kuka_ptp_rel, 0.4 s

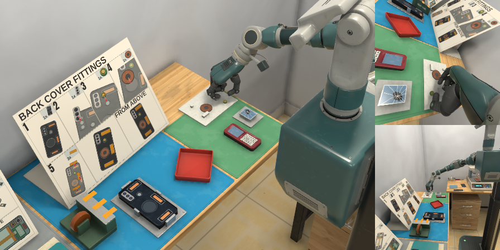R joints 61 58 -82 72 116 -48 -64, 568 -287 29, 0 1 -100, 50 87 0, 13, tips 17 27 106, 18 67 107, 6 43 75, -10 40 66, -21 39 59. Torso joints 735. Base. Camera -302 811 1294, 49 -52 -70, -74 -68 -1

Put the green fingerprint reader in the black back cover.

PTP_REL {A1 -1.14, A2 -0.48, A3 0.54, A4 -1.69, A5 1.09, A6 0.34, A7 -1.61}
GRIP(12.8)
